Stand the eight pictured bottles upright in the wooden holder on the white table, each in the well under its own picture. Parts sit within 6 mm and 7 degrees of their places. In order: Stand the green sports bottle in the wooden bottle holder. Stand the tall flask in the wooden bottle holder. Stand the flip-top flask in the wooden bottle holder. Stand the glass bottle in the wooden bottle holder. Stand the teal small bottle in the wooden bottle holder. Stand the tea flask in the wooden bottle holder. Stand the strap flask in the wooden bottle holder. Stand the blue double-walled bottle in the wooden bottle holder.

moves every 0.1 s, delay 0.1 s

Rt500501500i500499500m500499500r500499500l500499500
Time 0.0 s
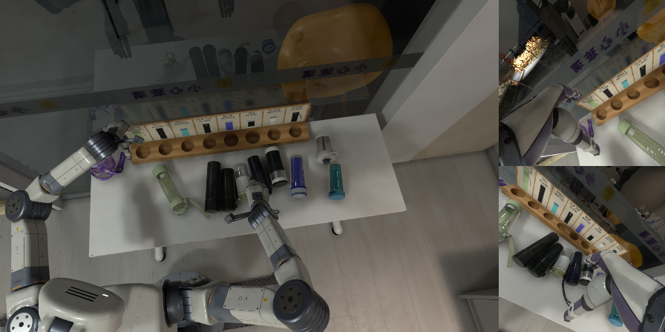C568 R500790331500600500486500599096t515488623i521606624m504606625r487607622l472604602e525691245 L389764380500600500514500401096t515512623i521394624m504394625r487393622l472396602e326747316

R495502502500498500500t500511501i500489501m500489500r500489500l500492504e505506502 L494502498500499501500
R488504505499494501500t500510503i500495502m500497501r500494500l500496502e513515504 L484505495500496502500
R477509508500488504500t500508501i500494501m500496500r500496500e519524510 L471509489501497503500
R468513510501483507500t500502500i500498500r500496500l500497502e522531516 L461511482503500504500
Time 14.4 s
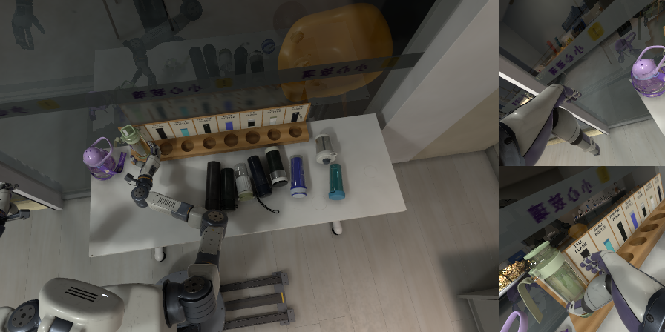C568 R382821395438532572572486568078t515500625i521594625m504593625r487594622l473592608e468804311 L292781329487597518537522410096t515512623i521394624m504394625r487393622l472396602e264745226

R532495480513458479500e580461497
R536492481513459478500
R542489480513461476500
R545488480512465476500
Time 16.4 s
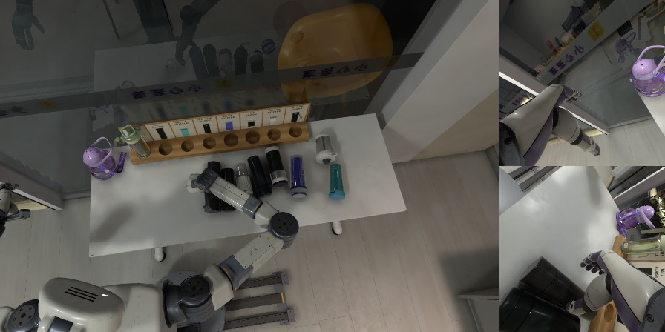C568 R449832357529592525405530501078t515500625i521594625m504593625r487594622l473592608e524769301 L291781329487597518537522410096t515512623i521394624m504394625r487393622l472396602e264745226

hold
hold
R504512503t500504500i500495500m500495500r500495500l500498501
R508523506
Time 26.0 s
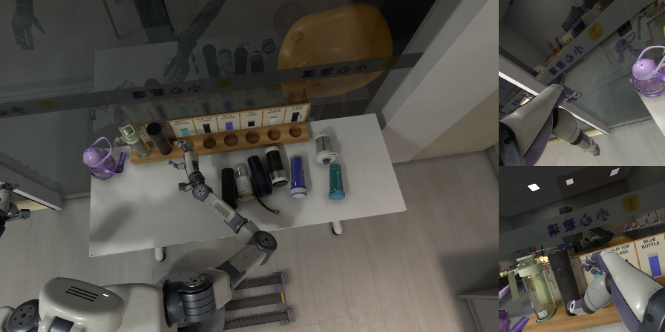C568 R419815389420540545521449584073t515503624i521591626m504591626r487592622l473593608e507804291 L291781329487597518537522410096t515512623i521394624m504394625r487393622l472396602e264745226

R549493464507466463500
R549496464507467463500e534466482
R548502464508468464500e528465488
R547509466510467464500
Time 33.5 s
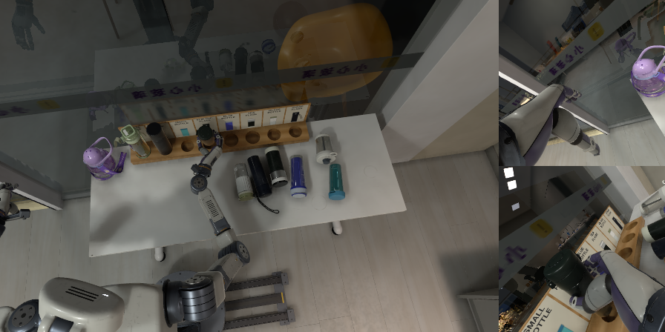C568 R451816411463508593593494537054t514511624i521580625m504580625r488580622l473576609e482821284 L291781329487597518537522410096t515512623i521394624m504394625r487393622l472396602e264745226

R500507497498500500500
R500506502496500499500
R499506509492500499500t503538491r500495499
R498506515488500498500
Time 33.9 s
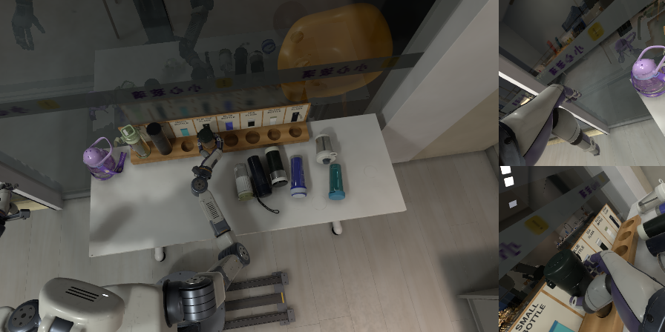C568 R452819410464510593593495537054t514511624i521580625m504580625r488580622l473576609e482821283 L291781329487597518537522410096t515512623i521394624m504394625r487393622l472396602e264745226

R497506516486500498500
R497506514487500498500
R498506510490500499500
R499506506493500499500
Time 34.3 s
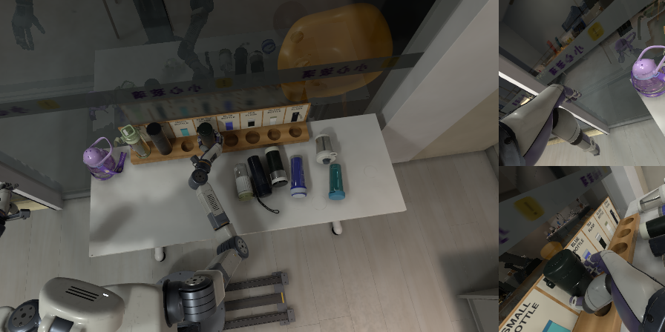C568 R451823416464527589593499537054t514511624i521580625m504580625r487580622l473576609e481818290 L291781329487597518537522410096t515512623i521394624m504394625r487393622l472396602e264745226

R500504503
hold
hold
hold
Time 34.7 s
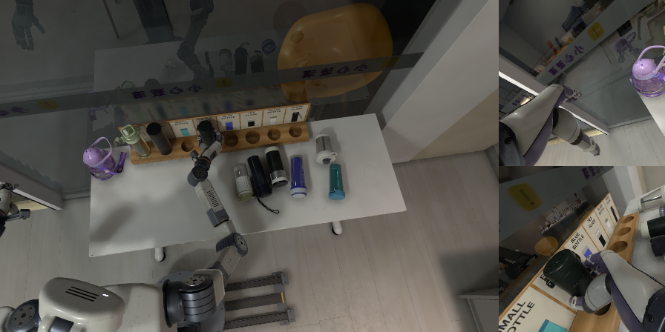C568 R451825417464533588593501537054t515511624i521580625m504580625r487579621l473576609e480817292 L291781329487597518537522410096t515512623i521394624m504394625r487393622l472396602e264745226

Rt501520498i500490499m500494499r500498500
Rt499500500i500499500m500499500r500499500
Rt500498500i500502500m500502500r500502500l500502500
Rt500497500i500505500m500505500r500505500l500505500
Rt500491499i500511500m500511500r500510500l500513500
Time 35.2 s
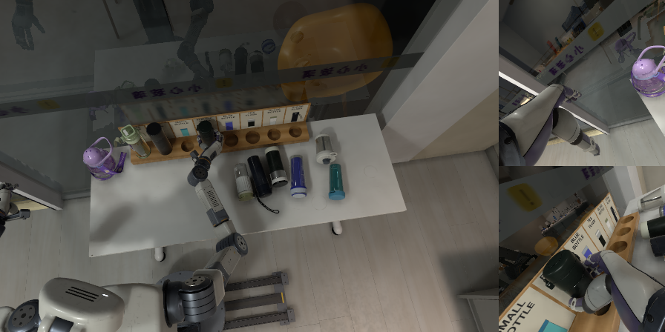C568 R451825417464532588593501537058t515508624i521581625m504581625r487580622l473577609e480817292 L291781329487597518537522410096t515512623i521394624m504394625r487393622l472396602e264745226

Rt500490499i500512500m500511500r500510500l500513500
R500501500t500495500i500506500m500505500
Rt500500501l500503499
Rt500503501i500498500l500502499
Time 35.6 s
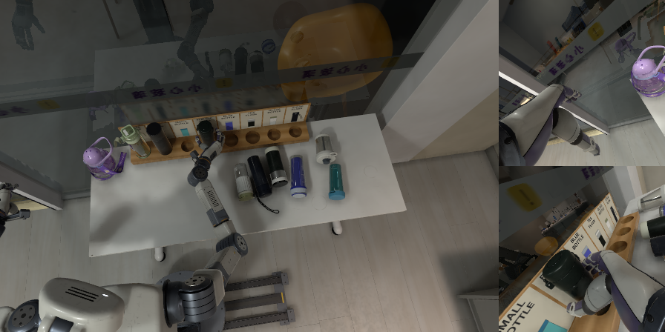C568 R451825417464532588593501537077t515500624i521592625m504592625r487591622l473590609e480817292 L291781329487597518537522410096t515512623i521394624m504394625r487393622l472396602e264745226

hold
hold
R503497491500498499500
R508495482501496496500
R515497473503489490500
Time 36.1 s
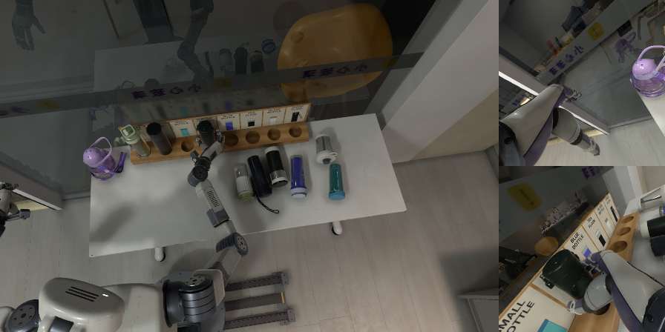C568 R451824416464533587592501538073t514502625i521590625m504591625r487591622l473589609e481817291 L291781329487597518537522410096t515512623i521394624m504394625r487393622l472396602e264745226

R517499470506481483500
R518503471508473475500
R515506476508468470500
R514507479508465467500
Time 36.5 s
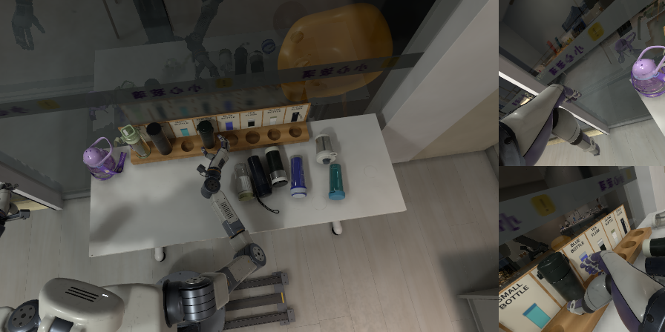C568 R457824405452536580579478557073t515502625i521590625m504591625r487591622l474589609e500815281 L292781329487597518537522410096t515512623i521394624m504394625r487393622l472396602e264745226

R512505481508465466500
R512501480507464466500
R513494477505463466500
R516487471504462467500
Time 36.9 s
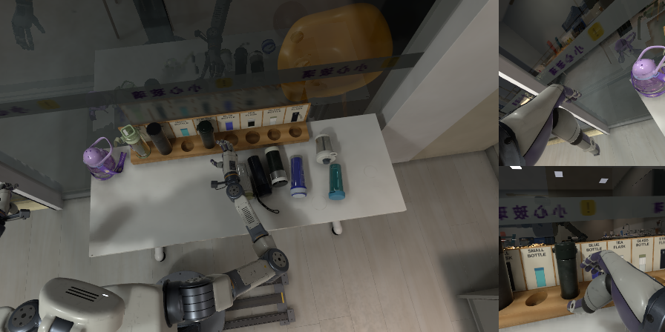C568 R461827396440555558526445579073t515502625i521590625m504591625r487591622l474589609e518803275 L291781329487597518537522410096t515512623i521394624m504394625r487393622l472396602e264745226

R517484466504462468500e527466497
R518490462505462468500
R517496460507462467500
R516504461507463466500
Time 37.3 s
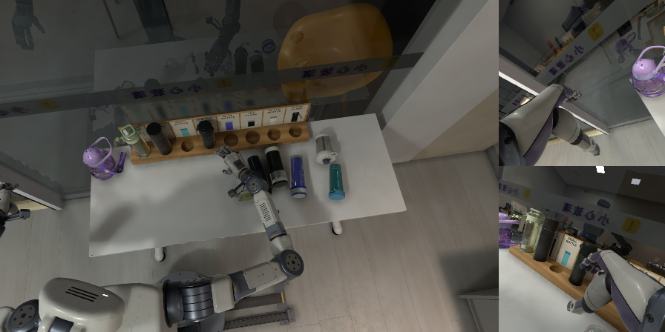C568 R468823381447579532458444572073t515502625i521590625m504591625r487591622l474589609e529790273 L292781329487597518537522410096t515512623i521394624m504394625r487393622l472396602e264745226

R516506464507465465500
R515507468507467464500
R514506471506468462500
R513505475504470462500
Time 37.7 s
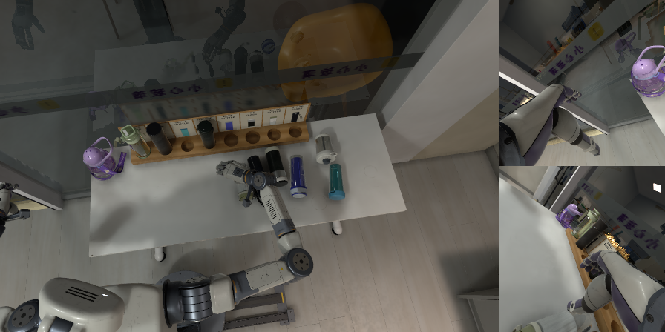C568 R475826366478595522410472534073t515502625i521590625m504591625r487591622l474589609e535779274 L291781329487597518537522410096t515512623i521394624m504394625r487393622l472396602e264745226

R513504479503473462500
R512505484502477467500
R511506488501481472500
R508508494500486480500
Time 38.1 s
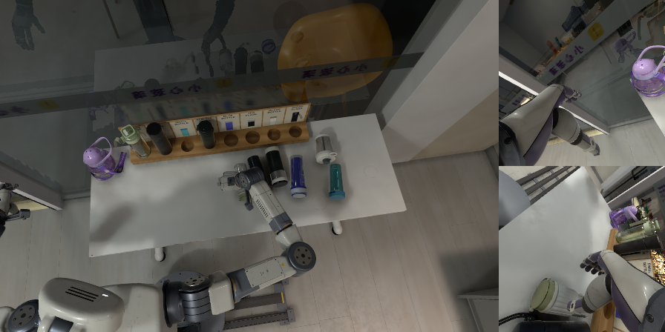C568 R482828357519595526402521496073t515502625i521590625m504591625r487591622l474589609e536773278 L291781329487597518537522410096t515512623i521394624m504394625r487393622l472396602e264745226

R507509498499491487500
R504507499499496494500
hold
R500501500
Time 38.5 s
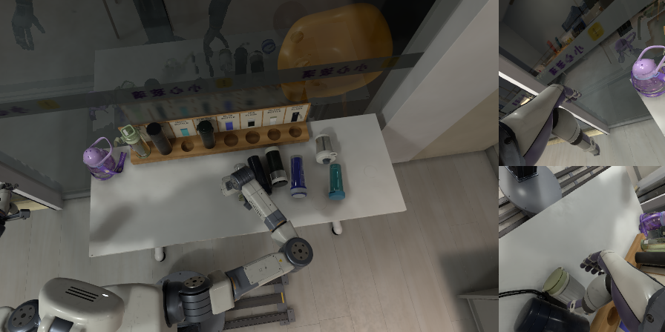C568 R485831355534589530410540482073t515502625i521590625m504591625r487591622l474589609e534774281 L291781329487597518537522410096t515512623i521394624m504394625r487393622l472396602e264745226

R500500500500500500500
hold
R503506502500500501500t500499500i500502500m500502500r500502500l499505498
R508516506500499503500
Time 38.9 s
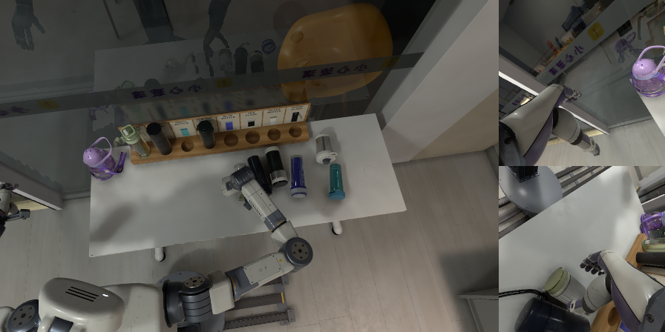C568 R485831355534589530410541482073t515502625i521590625m504591625r487591622l474589609e534774281 L291781329487597518537522410096t515512623i521394624m504394625r487393622l472396602e264745226

R512525509499499504500l499505498
R512527509
R509525508500500502500
R507520506
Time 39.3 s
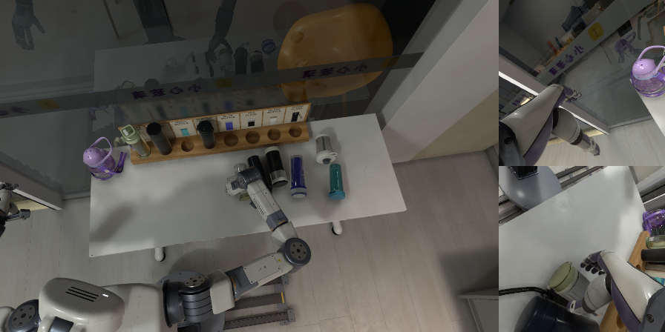C568 R490841359531591529409537481076t514502625i521592626m504592625r487593622l473590609e533777281 L292781329487597518537522410096t515512623i521394624m504394625r487393622l472396602e264745226

R505514505
R503509503
R501505502
R501502501
